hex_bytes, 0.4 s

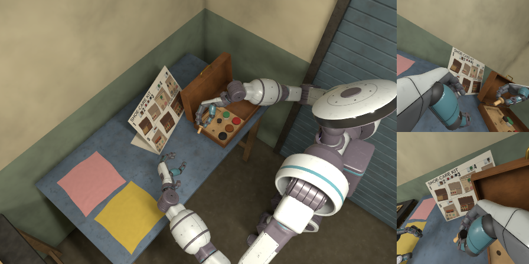R 18 1415 916, -35 61 -72, -72 32 62, 19, tips 22 38 153, 30 78 155, 6 77 154. L -109 1445 710, 53 43 73, 78 8 -62, 50, tips 21 -23 153, 30 -93 155, 5 -93 155. Base. Camera 1608, 0 85 52, 100 0 0

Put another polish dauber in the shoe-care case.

6CC80E7817ED4847D6F6480080F8008008008008008008006508ED63E7D445B7CD94B800800800800800800800800800800800800
